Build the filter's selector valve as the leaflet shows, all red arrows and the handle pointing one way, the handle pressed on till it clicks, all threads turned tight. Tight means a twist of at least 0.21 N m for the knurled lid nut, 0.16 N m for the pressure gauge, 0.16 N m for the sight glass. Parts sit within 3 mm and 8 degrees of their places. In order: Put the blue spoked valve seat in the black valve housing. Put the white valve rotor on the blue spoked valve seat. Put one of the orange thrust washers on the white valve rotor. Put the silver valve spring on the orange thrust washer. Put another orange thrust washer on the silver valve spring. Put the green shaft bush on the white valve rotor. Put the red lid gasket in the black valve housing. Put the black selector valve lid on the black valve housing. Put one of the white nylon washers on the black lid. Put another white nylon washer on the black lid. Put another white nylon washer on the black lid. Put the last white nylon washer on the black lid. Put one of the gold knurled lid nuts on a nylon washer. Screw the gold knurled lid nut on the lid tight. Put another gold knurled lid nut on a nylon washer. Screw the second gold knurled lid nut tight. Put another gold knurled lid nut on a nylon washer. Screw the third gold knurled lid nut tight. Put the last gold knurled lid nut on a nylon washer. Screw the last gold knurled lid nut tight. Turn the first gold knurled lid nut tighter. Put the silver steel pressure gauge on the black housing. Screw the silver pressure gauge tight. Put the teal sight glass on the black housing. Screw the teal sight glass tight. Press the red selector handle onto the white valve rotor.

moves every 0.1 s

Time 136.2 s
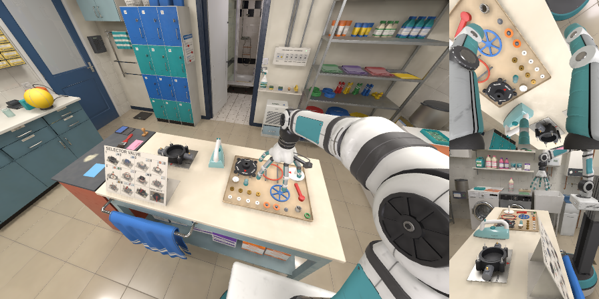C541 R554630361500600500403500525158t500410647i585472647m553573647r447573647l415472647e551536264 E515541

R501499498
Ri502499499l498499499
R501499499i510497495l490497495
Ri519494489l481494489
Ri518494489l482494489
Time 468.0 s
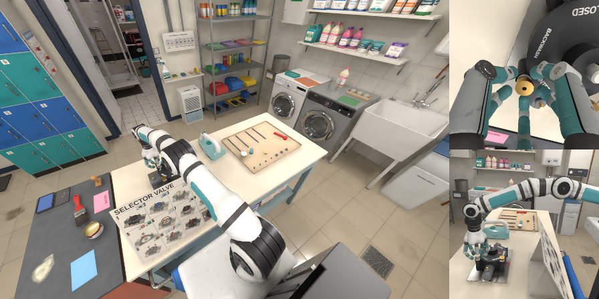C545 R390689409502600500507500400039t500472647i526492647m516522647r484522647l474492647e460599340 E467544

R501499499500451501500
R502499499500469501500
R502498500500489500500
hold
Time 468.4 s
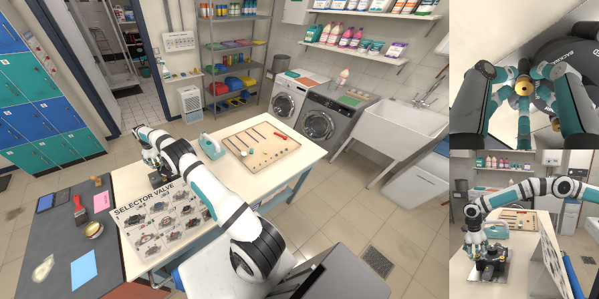C545 R390689409501600501559500420039t500472647i526492647m516522647r484522647l474492647e460598340 E467544

R502499500500500500500
hold
Rt500502500i498500500m499499500r501499500l502501500
Rt500505500i495501500m497496500r503496500l506502500
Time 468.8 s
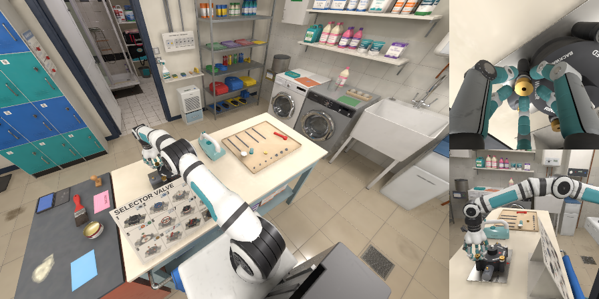C545 R390689409501600501560500420039t500473647i526492647m516522647r484522647l474492647e460598340 E467544

Rt500505500
Rt500505500i495502500m497496500r503496500l506502500
R501499499500501500500t500505500i495502500m497496500r503496500
R501499499500502500500t500501499i499501499m499499499r501499499l503501498
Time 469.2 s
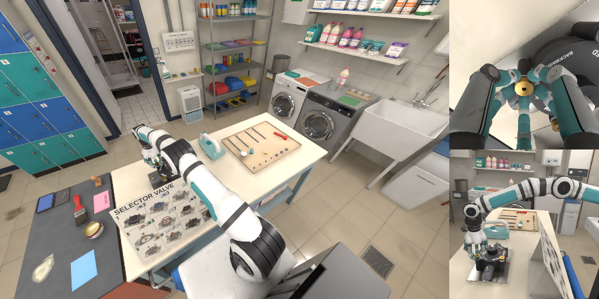C545 R390689409501600501559500419028t500479647i520493647m513518647r487518647l480494647e460598340 E467544

R502499499500503500500t500505497i492503496m495493496r505493496l510503495
R502499500500504501500t500510494i485505491m491487491r510487491l517505490
R502498500500509501500t500515492i478507486m487482487r514481486l523507485
R502497500500526500500t500512493i480507487m488484488r512483487l521506486
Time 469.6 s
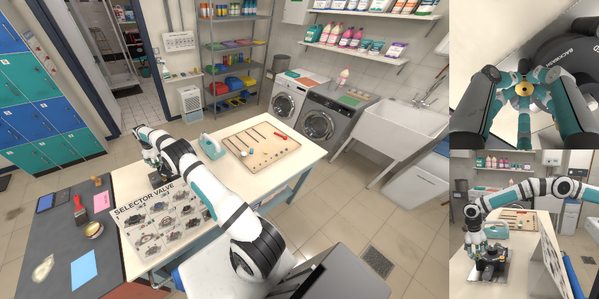C545 R390690409501600500553500415021t500482645i518494645m512515645r489516645l482495646e460598340 E467544

R502497500500543500500t500510494i482506489m489486490r511485489l520505488
R502497500501551500500t500511494i482507488m488486489r511484488l521505487
R502497500501553500500t500513493i479508486m486483487r513482487l523506486
R502497500500553500500t500515491i476509483m485481484r515480484l526506483
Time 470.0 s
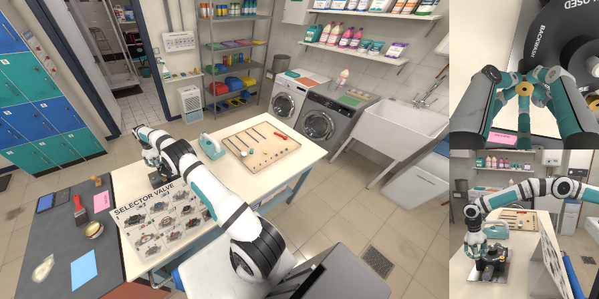C545 R390690409501600500485500401021t500483644i518494645m511515645r489515645l482495645e460599340 E467544

R502497500500552500500t500516490i475509482m484480483r516479482l527507481
R502498500500552500500r515479483l527506482
R502498499500553500500t500515491i475509483
R502497499500553500500
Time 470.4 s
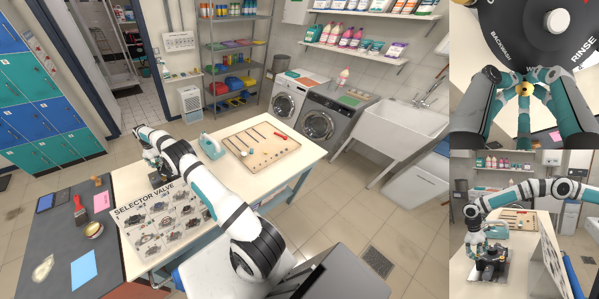C545 R390690409501600499420500440020t500483644i518494645m511515645r489515645l483495645e460599340 E467544

R502498499500553500500
R502498499500553500500
R502497499500553500500
R502497499500552500500
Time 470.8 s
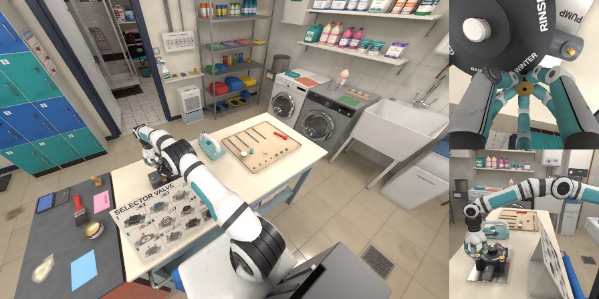C545 R390690408501600498401501514020t500483644i518494645m511515645r489515645l483495645e460599340 E467544

R502497499501552501500
R502497499501553501500
R502497499500553500500i475510482r516480483
R501497500500553500500
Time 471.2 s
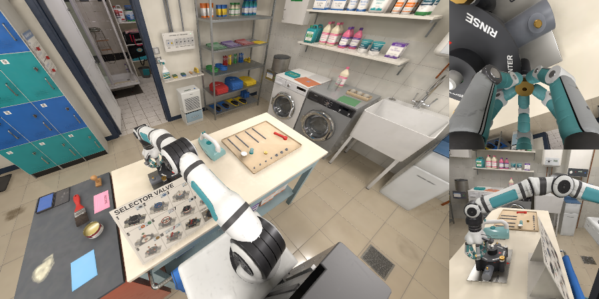C545 R390690408499600499432500574020t500483644i518494645m511515645r489515645l483495645e461597340 E467544

R501497500500552500500
R501497499500552501500
R501497500500553501500
R501497500500553500500l527505481
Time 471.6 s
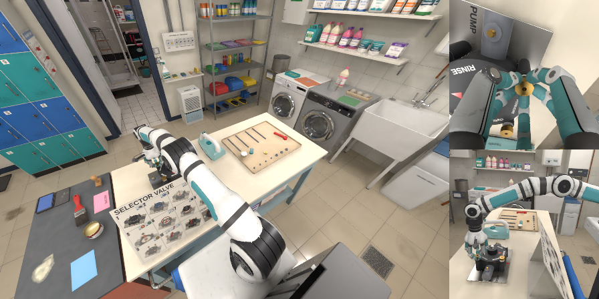C545 R390690408499600500513500599020t500483644i518494645m511515645r489515645l482495645e461597340 E467544

R501497500500553500500
R501497500501553500500t500516490m483481483
R501497500501552500500
R501497500500552501500
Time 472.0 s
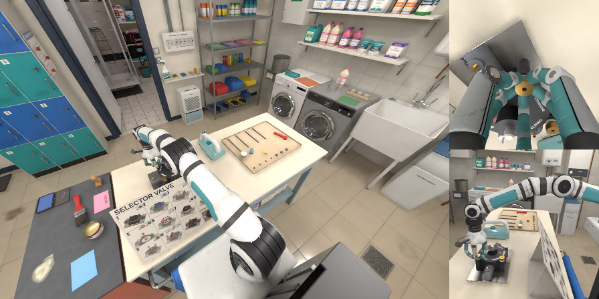C545 R390690408500600501579500561020t500483644i518494645m511515644r488515645l482495645e460597340 E467544

R502497500500553501500
R502497500500553500500r518481483l528506481
R501497500500553500500
R502497500501553500500
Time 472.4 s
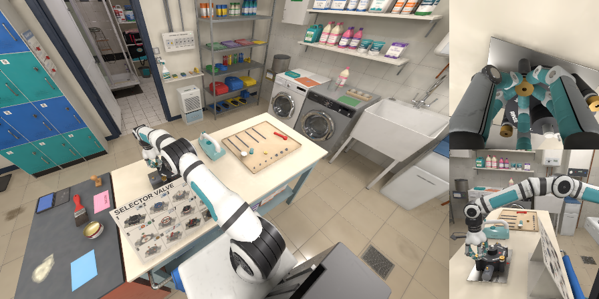C545 R390690408500600501599500487020t500483644i518494645m511515645r489515645l483495645e460597340 E467544

R502497500501549500500
R502497500500531500500
hold
Rt500513492i478508485m486483486r516483485l525505484
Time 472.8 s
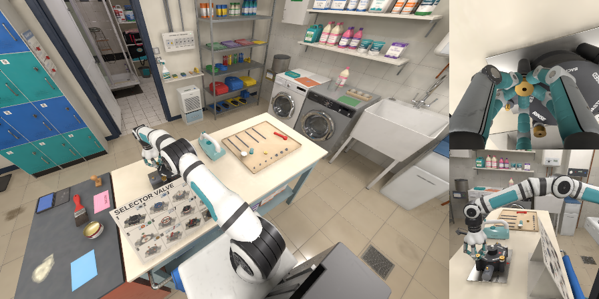C545 R390690409501600501582500443020t500483644i518494645m511515645r489515645l483495645e460598340 E467544

Rt500515491i476509483m485481484r517482484l526505482
Rt500512493i480507488m488484489r514485488l522505487
Rt500504498i493503497m496494497r505495497l508502497
Rt500499500i501500500m500501500r500501500l499500500
hold
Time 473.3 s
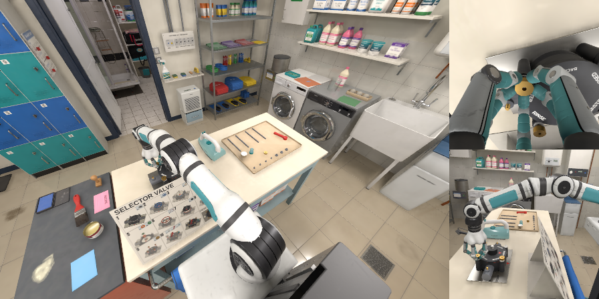C545 R390690409501600501583500444024t500481645i519494646m511517645r487516646l481494647e460598340 E467544

R502498500500499500500m500500499r500500499l500500499
R502498499500498500500t500499499i501500499m500500499r500500499l500500499
R502499499500497500500t500497499i503499499m502502499r499501499l499499499
R501499499500496500500t500496500i504498500m503503500r499503499l497499499
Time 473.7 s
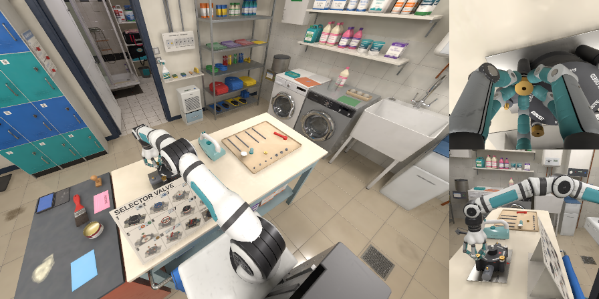C545 R390690409501600501584500446026t500480644i520494645m512517645r486517645l479494646e460598340 E467544

R501499499500491500500i503499500m502503500r498503499l497498499
R502499499500474500500m501501500r499502500l498499500
R502499499500457500500t500498501i502499501m501501501r499502501l497499501
R502499499500449500500t500497501i502499501m502502501l497499501
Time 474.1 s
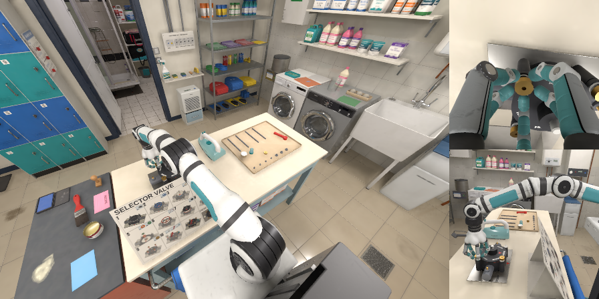C545 R390690409500600501599500489033t500476645i523492645m514520645r485520645l476492646e460597340 E467544

R501499499500448500500t500496501i503499501r499502501
R501499499500448500500t500497501m501502501
R502499499500447500500t500498501i502500501m501501501r499501501
R502499499500447500500
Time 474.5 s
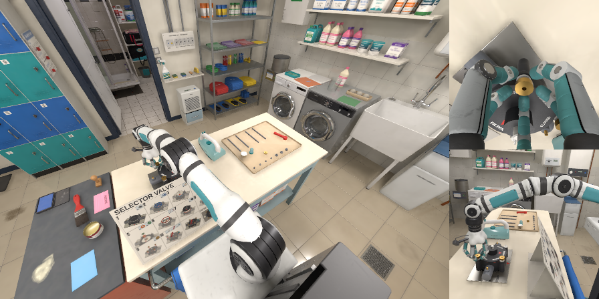C545 R390690408500600501578500562038t500473646i526492646m516522646r484522646l474492646e460597339 E467544

R502499499499448500500
R502499499499448500500
R502499500500447500500
R502498500500447501500
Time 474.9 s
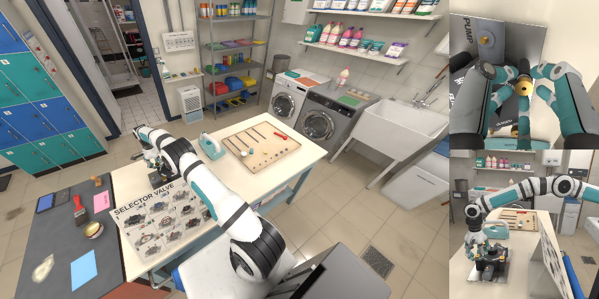C545 R390690408499600500511500599039t500473646i526492647m516522646r484522647l474492646e460597340 E467544

R502498499500448500500
R502499500500448500500
R502499500500447500500
R502499500500447500500
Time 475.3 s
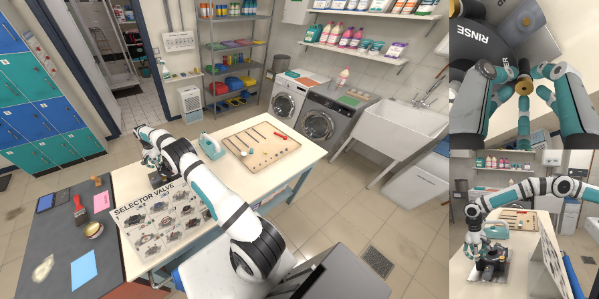C545 R390690408499600499438500579039t500473646i526492647m516522646r484522647l474492646e460597340 E467544

R502498500500448500500
R502499499500448500500
R502499499500447500500
R502498500500447500500
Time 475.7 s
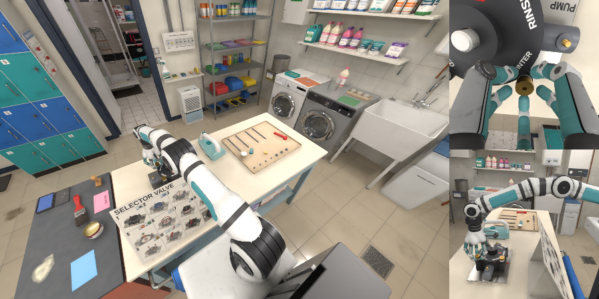C545 R390690408500600499401500512039t500473646i526492647m516522646r484522647l474492646e460598340 E467544

R501498500500447500500
R501499500500448500500
R501499500500448500500
R502499500500447500500
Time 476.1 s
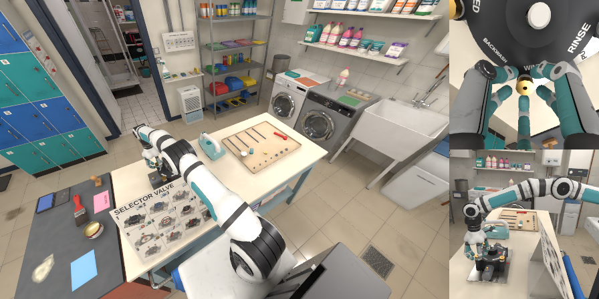C545 R390690409501600499421500439039t500473646i526492647m516522646r484522647l474492646e460599340 E467544

R502499499500447500500
R501499499500448500500
R501498499500448500500
R501499499500447500500
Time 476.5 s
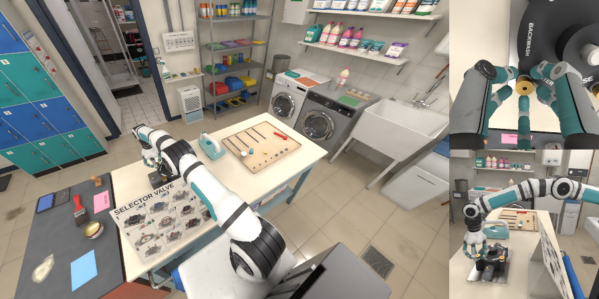C545 R390690409501600500487500401039t500473646i526492647m516522646r484522647l474492646e460599340 E467544

R501499499500447500500
R502499500500448500500
R502499500500451501500
R502498500500469501500
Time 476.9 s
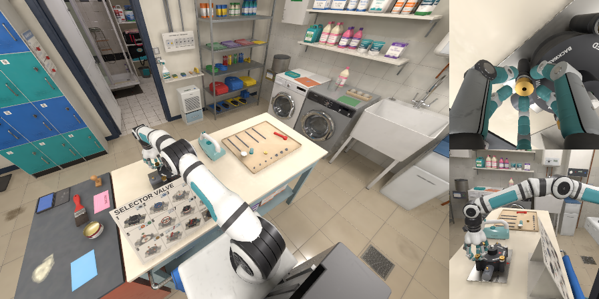C545 R390690409501600500556500417039t500473646i526492647m516522646r484522647l474492646e460599340 E467544

hold
hold
R501499499500500500500
hold
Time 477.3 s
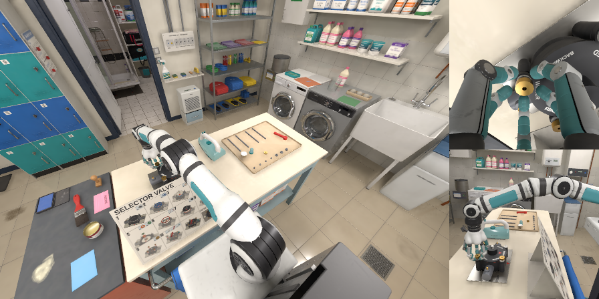C545 R390690409501600500560500420039t500473646i526492647m516522646r484522647l474492646e460598340 E467544

Rt500501500i498500500m499499500r501499500l501500500
Rt500505500i495501500m497496500r503496500l504501500
hold
R502499500500501500500t500505500i495502500m497496500r503496500l504501500
Rt500505500i495502500m497496500r503496500l504501500
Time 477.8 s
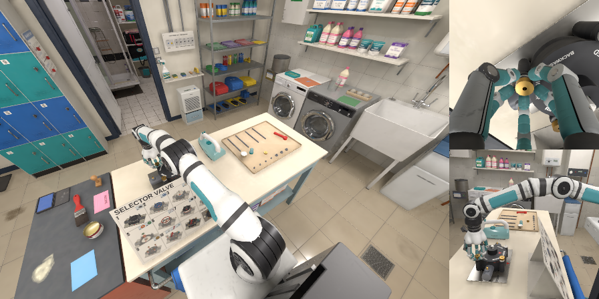C545 R390690409501600500559500419030t500477646i522493647m514519647r486518647l478493646e460599340 E467544

R502499499500502500500l504501500
Rt500500499i498500499m499499499r501499499l501500500
R501498499501504500500t500504498i493502496m495494496r505494496l506502497
R501499500500510500500t500509495i486504492m491488492r509488492l513504493
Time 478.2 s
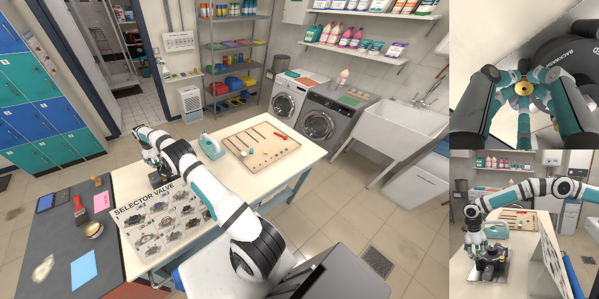C545 R390690409501600501556500417025t500480646i518494646m513517646r488517646l481493646e460598340 E467544

R501498500500526501500t500514492i480507487m487483487r513482487l519506488
R502498500500543501500m487483487
R502498500500551500500t500514492i480507487m486481486r513481486l519506488
R502498500500552500500t500516491i478508485m485480484r514479484l520507486
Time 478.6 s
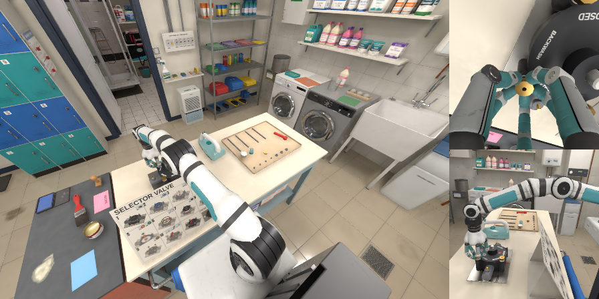C545 R390690409501600500505500400022t500482645i517494645m512516645r489516645l483494645e460599340 E467544

R502498500501552500500t500517490i477508484m484479483r514478483l522508485
R502498500501553500500
R502498500500553500500i477509484
R502498500500553501500
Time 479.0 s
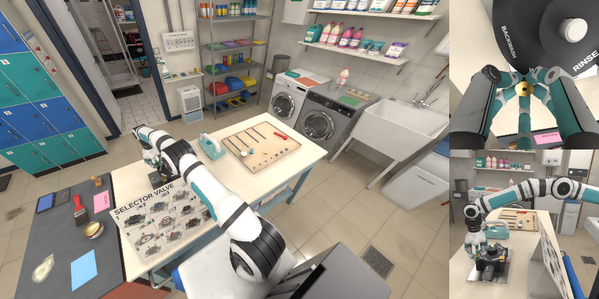C545 R390690409501600499433500426021t500482645i517494645m512516645r490516645l483494644e460599340 E467544

R502498499500553500500
R502498499500553500500
R502498499500552500500
R502498499500552500500
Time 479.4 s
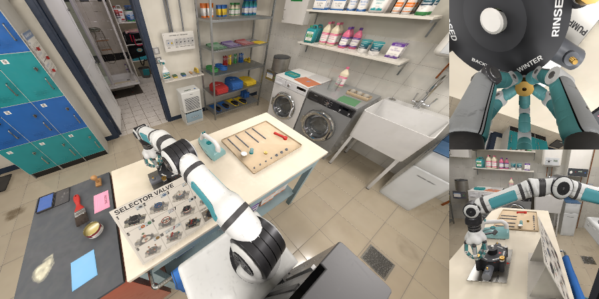C545 R390690408501600499401500485021t500482645i517495645m511516645r490516645l483494644e460599340 E467544

R502498499500553500500
R502498499500553500500
R501498499500553500500m485478483r513478483l521508486
R501498499501553500500
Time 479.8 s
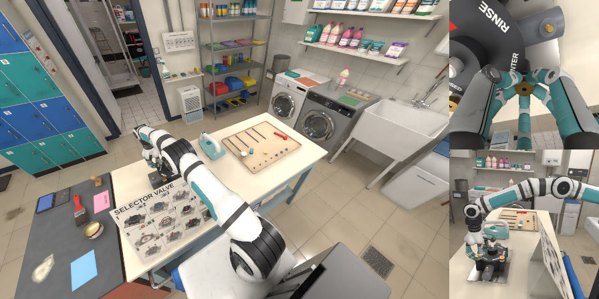C545 R390690408500600499419501559021t500482645i517495645m511516645r490516645l483494644e460598340 E467544

R501497499501552500500
R502497499500552501500
R502498500500553501500
R501498500500553500500
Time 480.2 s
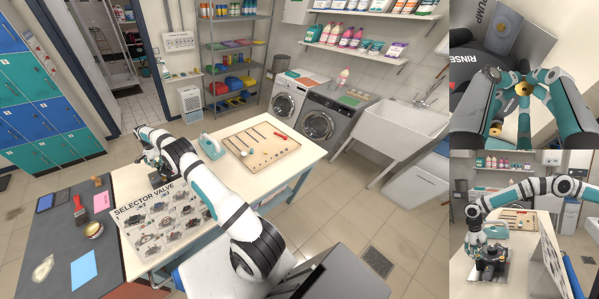C545 R390690408499600500494500600021t500482645i517495645m512515645r489515645l483494644e461597340 E467544

R501497499500553500500
R501497499500553500500
R501497500500552500500
R501497500500552500500l520509486
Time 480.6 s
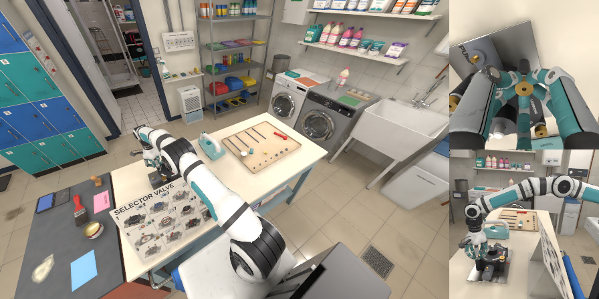C545 R390690408499600500566500575021t500482645i517495645m512515645r489515645l483494645e460597340 E467544

R501497500501553500500
R501497500501553500500
R501497500500553501500
R501497500500553501500
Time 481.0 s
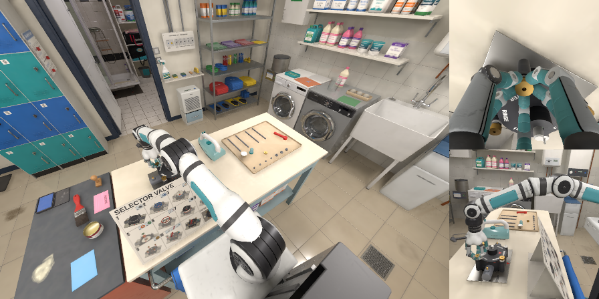C545 R390690408500600501600500506021t500482645i516495645m512515645r489515645l483494645e460597340 E467544

R501497500500552500500
R501497500500549500500
R501497500501531500500
R501497500501511500500
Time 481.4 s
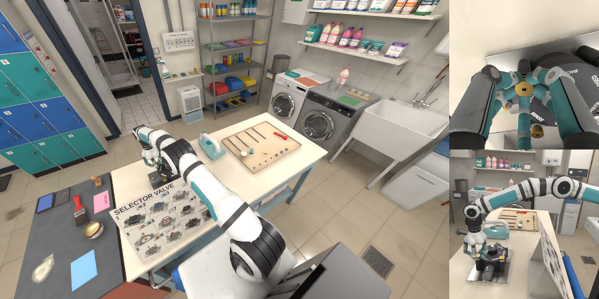C545 R390690409501600501583500445021t500482645i517495645m512515645r489515645l483494645e460598340 E467544

R501497499500502500500
hold
hold
Rt500513493i482507489m488483488r510483489l515507491
Rt500505498i494502497m496494497r504494497l505502498
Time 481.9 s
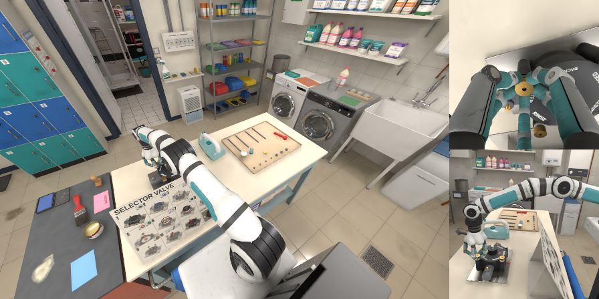C545 R390690409501600501582500443022t500482645i517495645m512516645r489516645l483494645e460598340 E467544

R501497500500498500500t500499500i501500500m500501500r500501500l499500500
hold
R502498499500498500500t500499499m500500499r500500499
R502499499500497500500i500499499m500499499r500499499l500500499
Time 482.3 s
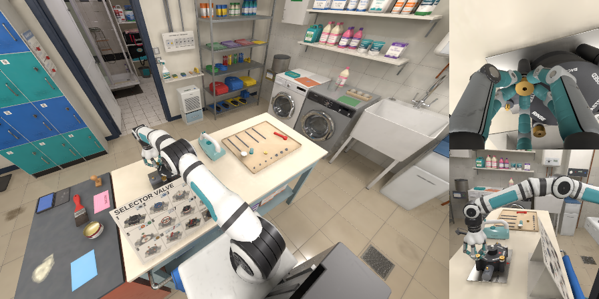C545 R390690409501600501583500445026t500480645i519494646m513518646r488518646l481494645e460598340 E467544

R502499499500495500500t500497500i502499500m501501499r498501499l497499500
R502499499500490500500t500496500i504498499m503502499r497503499l496498499
R502498499500474501500l496499500
R502499499500457500500i504499500m502502500r498502500
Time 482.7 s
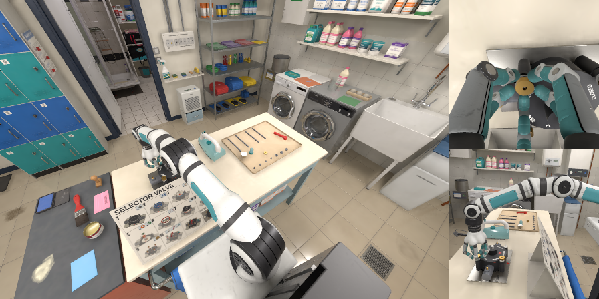C545 R390690409500600501595500470033t500476645i522493645m515520645r486520645l478492644e460597340 E467544

R502499500500449500500t500497501i503499501m501502501r499502501l497499501
R501500499500448500500i503499501r499501501l497499501
R502499499500448500500t500497501i502499501m501502501r499501501l497499501
R502498499500448500500t500498501i502499501r499501501l498500501
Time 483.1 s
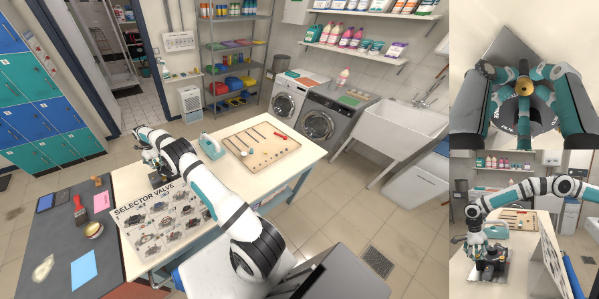C545 R390690408500600501589500546037t500474646i525492646m516521646r485521646l475492645e460597339 E467544

R502498499500447500500l499500501
R502499499499447500500
R502499499499448500500
R502499500500448500500
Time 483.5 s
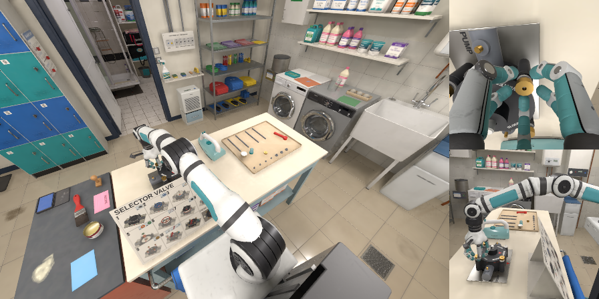C545 R390690408499600500531500595038t500473647i526491646m516522646r484522646l474492646e460597340 E467544

R502499500500447500500
R502499499500447500500
R502499499500448500500
R502498500500448500500
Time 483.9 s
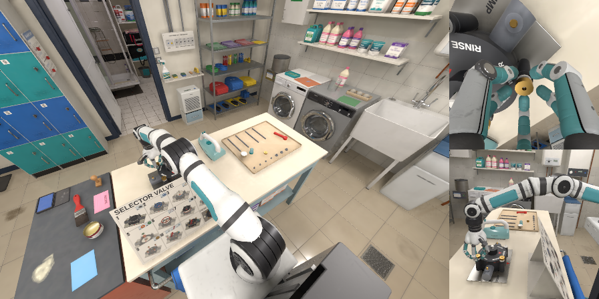C545 R390690408499600500464500593038t500473647i526491646m516522646r484522646l474492646e460597340 E467544

R502499500500447500500
R502499500500447500500
R502498500500447500500
R502498499500448500500
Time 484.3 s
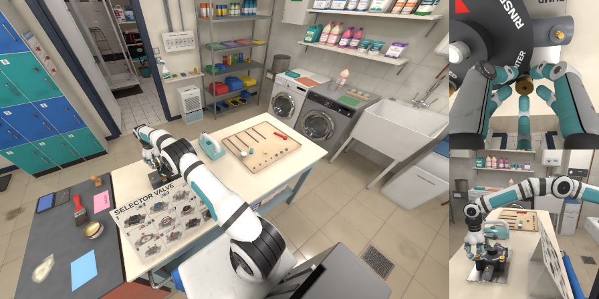C545 R390690409500600499405500531038t500473647i526491646m516522646r484522646l474492646e460598340 E467544

R502499499500448500500
R501499500500447500500
R501499500500447500500
R501499500500448500500
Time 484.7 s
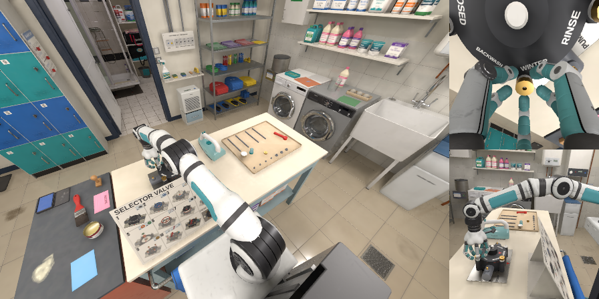C545 R390690409501600499411500455038t500473647i526491646m516522646r484522646l474492646e460599340 E467544

R501499499500448500500
R501499499500447500500
R502499500500447500500
R502498500500448500500
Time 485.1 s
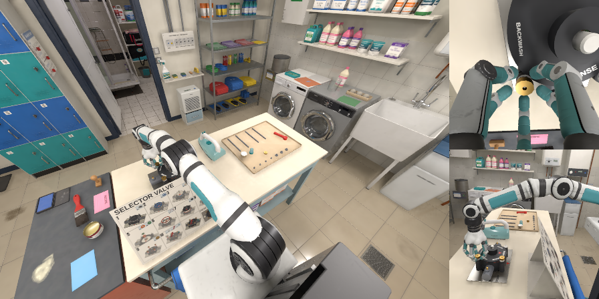C545 R390690409501600500459500409038t500473647i526491646m516522646r484522646l474492646e460599340 E467544

R501498500500448500500
R501499499500447500500
R501499499500447500500
R502499499500451500500
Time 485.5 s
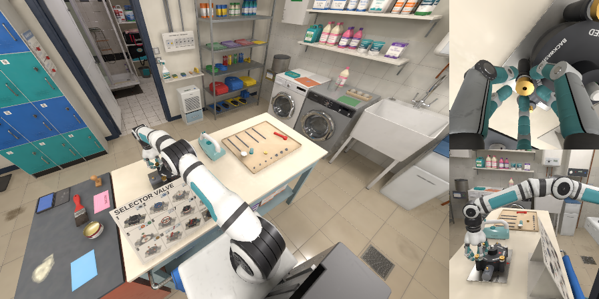C545 R390690409501600501544500410038t500473647i526491646m516522646r484522646l474492646e460599340 E467544

R502498499500469501500
hold
hold
hold
R501499500t500502500i499500500m499500500r501499500l501500500
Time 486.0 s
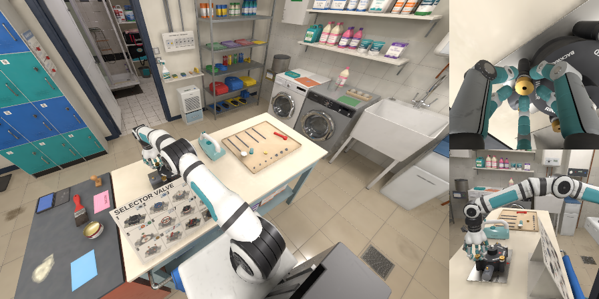C545 R390690409501600501559500420038t500473647i526491646m516522646r484522646l474492646e460598340 E467544

Rt500505500i496501500m497497500r503496500l504501500
hold
R502499499500501500500t500505500i496502500r503496500l504501500
R502499499500502500500t500505500i496502500m498497500r503496500l504501500
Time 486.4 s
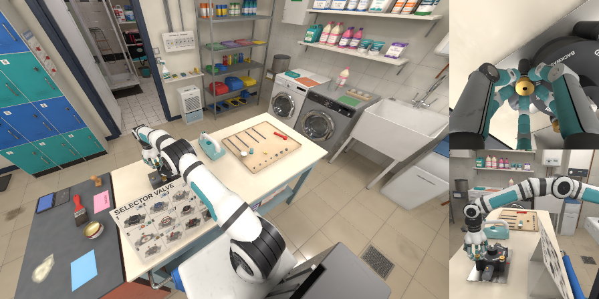C545 R390690409501600501559500419030t500478647i522492646m514519646r487518647l477493646e460598340 E467544

R502499500500503500500i496502500m498497500l504501500
R502498500500504500500m498497500l504501500
R502499500500509500500t500502499i497501499m499498499r502497498l503501499
R501499499500526500500t500506497i492503496m496494496r506492495l508503496
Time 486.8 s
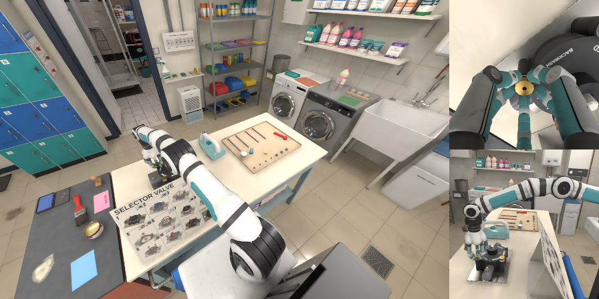C545 R390690409501600500552500415025t500481647i520494647m512517646r488517647l481494647e460599340 E467544

R502499499500543500500t500509495i488504493m493490493r508488492l512504493
R502499500501551500500m493492494
R502498500501552500500t500509495i487505493m492491494r508488493l512503493
R502498499500552500500t500510494i485506491m490489492r510486491l515503491
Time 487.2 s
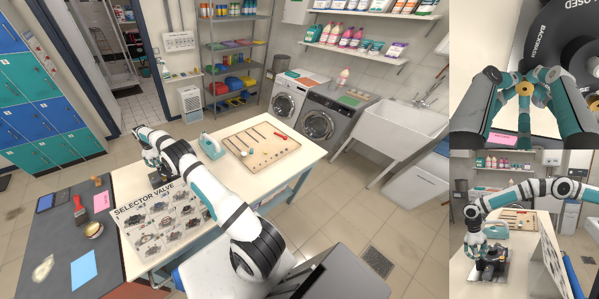C545 R390690409501600500486501401021t500482646i518493646m512515645r489516646l482495645e460599340 E467544

R502498499500553501500t500512493i483507489m489488491r511485489l517503490
R502498499500553500500
R502498499500553500500t500512493i482507489m489487491r511484489l517504490
R502498499500553500500t500513493m488486490r512483488l518504489
